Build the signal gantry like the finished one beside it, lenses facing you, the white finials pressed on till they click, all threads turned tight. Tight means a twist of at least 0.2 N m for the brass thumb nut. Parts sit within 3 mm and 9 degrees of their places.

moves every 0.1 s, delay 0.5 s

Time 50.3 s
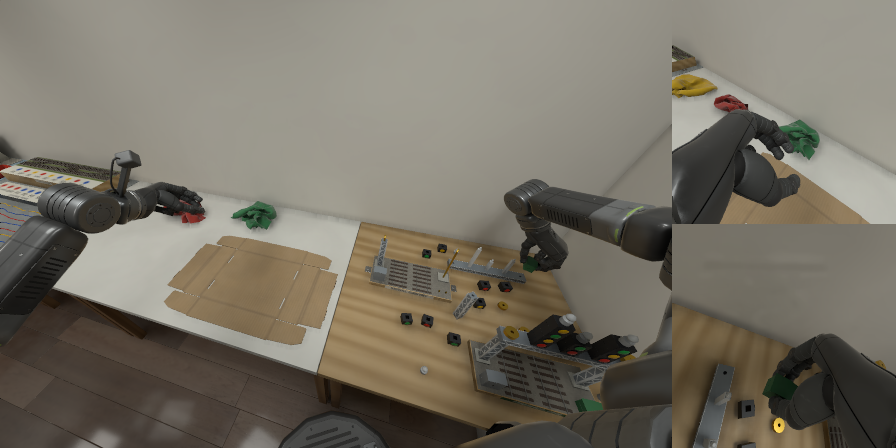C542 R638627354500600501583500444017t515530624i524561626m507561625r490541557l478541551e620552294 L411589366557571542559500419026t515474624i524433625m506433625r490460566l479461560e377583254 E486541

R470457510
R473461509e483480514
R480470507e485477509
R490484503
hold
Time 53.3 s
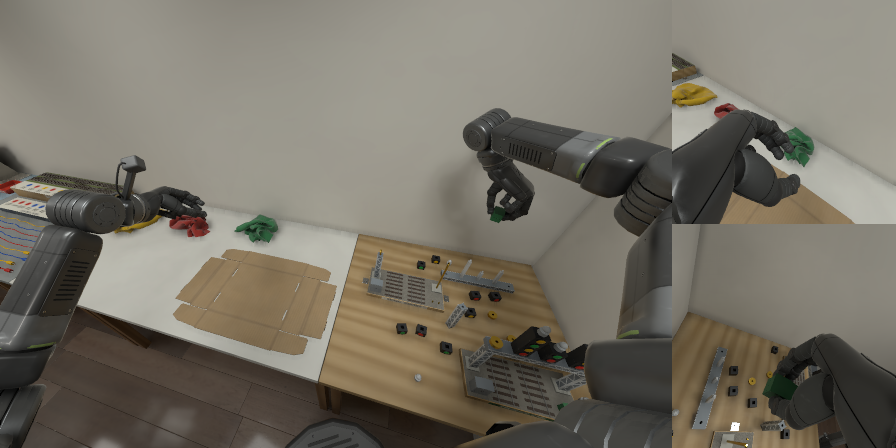C541 R607592368500600500583500444017t515530624i524561626m507561625r490543556l478542551e606537307 L410590368557571541559500419026t515474624i524433625m506433625r490460566l479461560e387595258 E486541

B442535427
B444534428
B449531433
B453528440
B461523451
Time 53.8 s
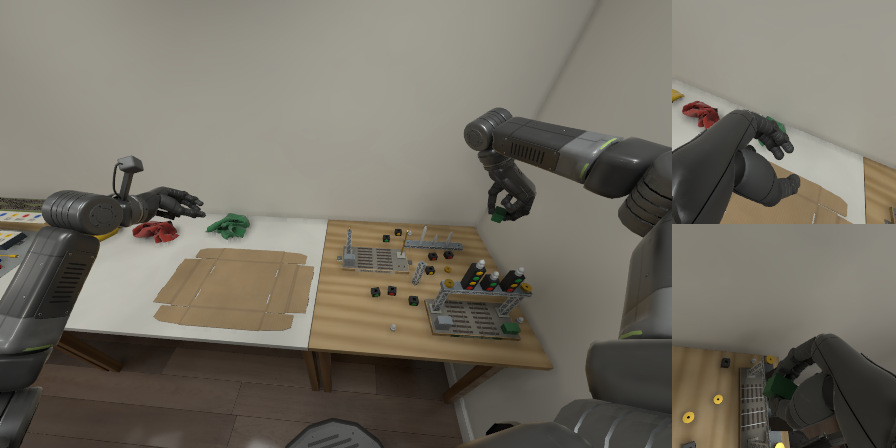C541 R606591368500600501583500444017t515530624i524561626m507561625r490543556l478542551e605537313 L410589368557571542559501419026t515474624i524433625m506432625r490460566l479461560e386595260 E486541

B471517463
B481511476
hold
hold
R501501503499500500500
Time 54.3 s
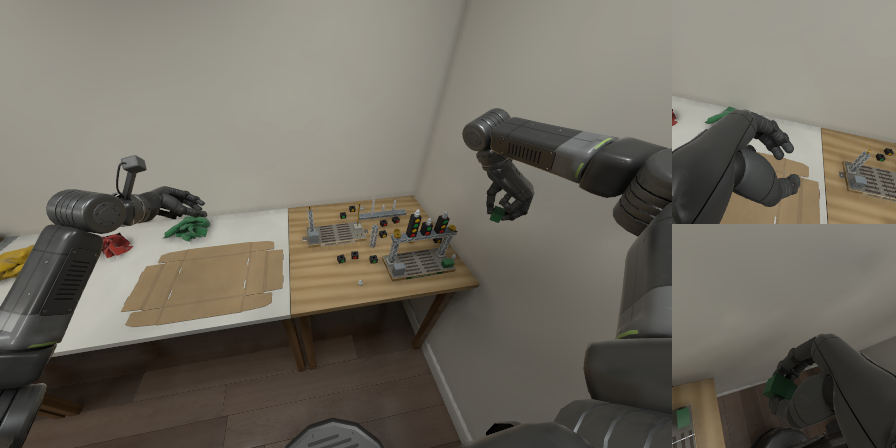C541 R607591369500600501583500444017t515530624i524561626m507561625r490543556l478542551e605538313 L410589369557571542559501419026t515474624i524433625m506432625r490460566l479461560e387595262 E486541

hold
hold
hold
hold
R499499499t503519494i498489496
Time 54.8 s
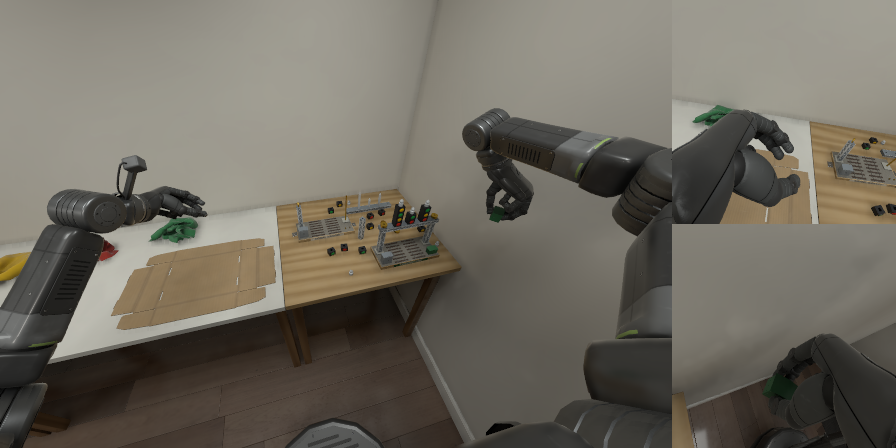C541 R607592369500600500583500444017t515530624i524561626m507561625r490543556l478542551e606538308 L410590369557571542559500419026t515474624i524433625m506432625r490460566l479461560e387595260 E486541

hold
hold
hold
R500501498 L499501498e502505501
R500508498e500509501 L499509498e506516503
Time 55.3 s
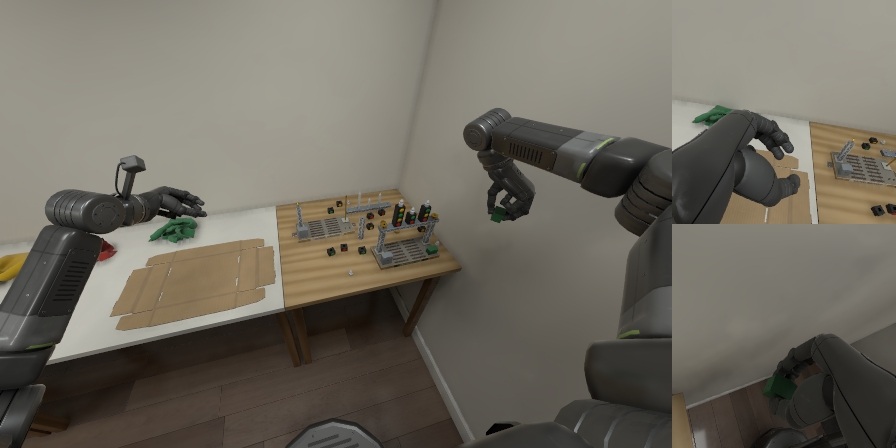C541 R607591368500600500583500444017t515530624i524561626m507561625r490543556l478542551e606537308 L410590369557571542559501419026t515474624i524433625m506432625r490460566l479461560e387595260 E486541

R499517498e500518501 L500519498e509527504
R499524499e500523502 L500525499e510532504
R499526499e500524502 L499526500e509532504
R499523499e500522501 L499523499e508531504
R499516499e501519501 L499517498e506528506
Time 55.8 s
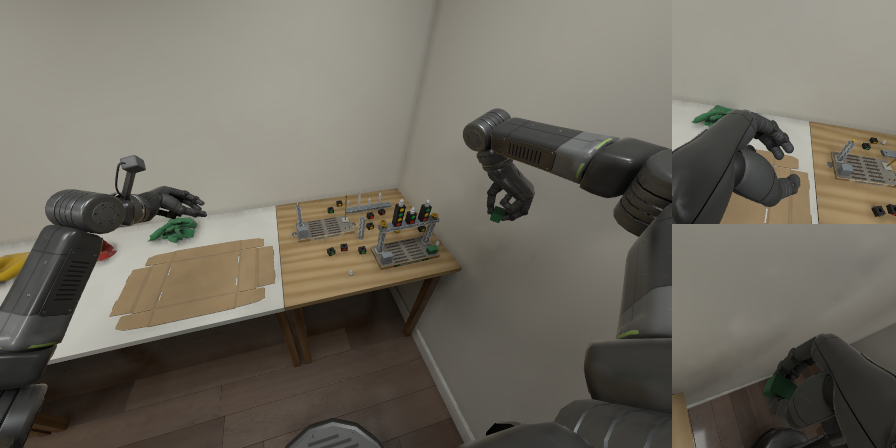C541 R607592368500600500583500444017t516529624i523561625m507561625r490543556l478542551e606537307 L410590368557571542559500419026t515474624i524433625m506432625r490460566l479461560e387595260 E486541

R500506498e501513500 Le505519507
hold
L500497499
hold
hold
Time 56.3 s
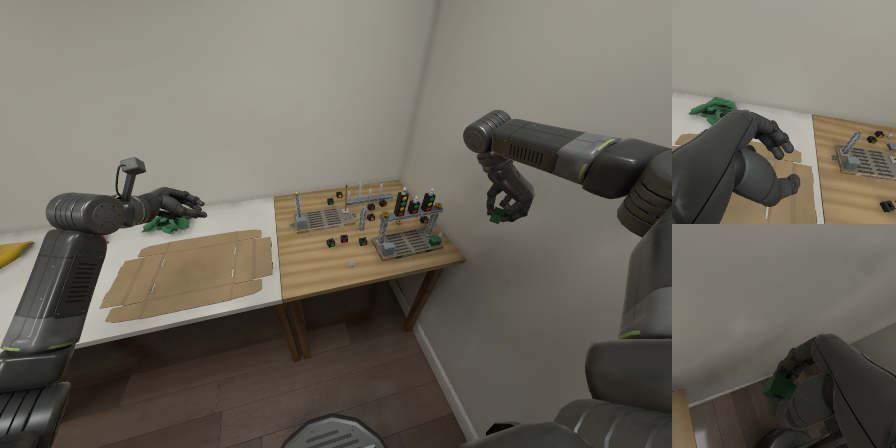C542 R607593367500600500583500444017t516529624i523561625m507561625r490543556l478542551e607537306 L411591367557571542559500419026t515474624i524433625m506432625r490460566l479461560e392599260 E486541

Rt501519494m499492497
R499495499
R499483499e496486499
R492479498500498500500e494480499
R475489498500492500500e494486500
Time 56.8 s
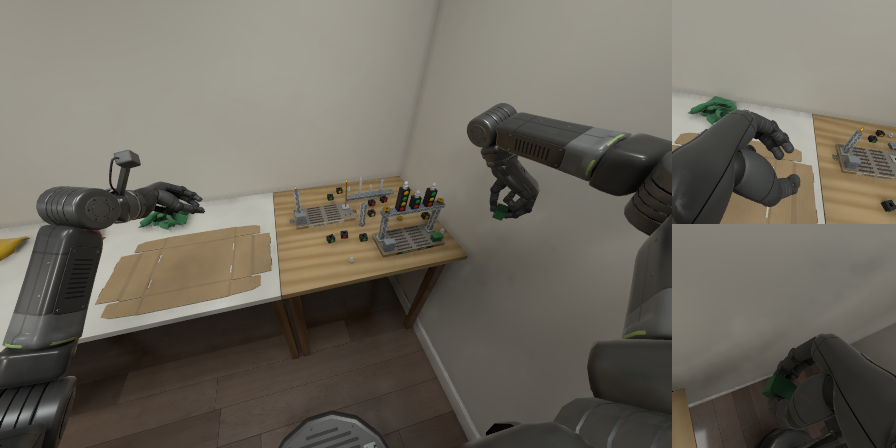C542 R607591366500600500583500444017t516529624i523561625m507561625r490543556l478542551e608537305 L411589366557571542559500419026t515474624i524433625m506432625r490460566l479461560e393600261 E486541

R459507497500486500500e494496504
R451521497500483500500e492503508
R449527497500482500500e489505511
R447529497500481500500e484504514
R446526497500481500500e480503516
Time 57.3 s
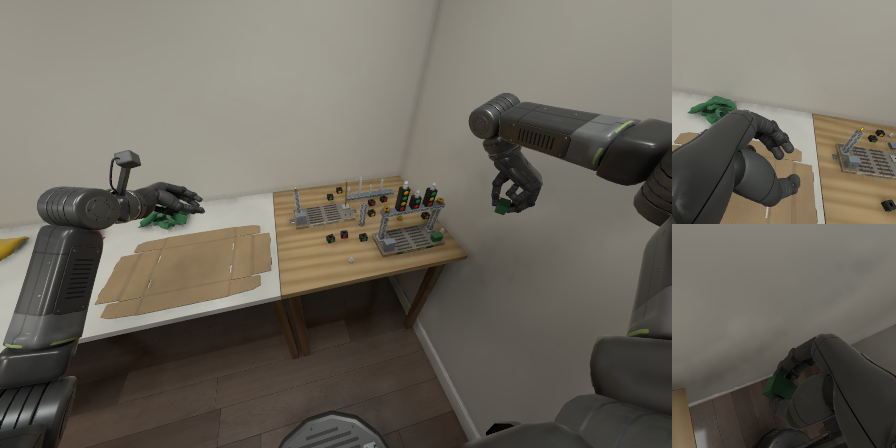C542 R605586366500600500584500446017t515529624i523561625m506561625r490543556l478542551e606532305 L411589366557571542559500419026t515474624i524433625m506432625r490460566l479461560e393601261 E486541

R445524496500482500500e478503516
R447523496500483500500e475504517
R451521497500484501500e475505516
R462517498500487501500e479506513
R480508498500493501500e490503506
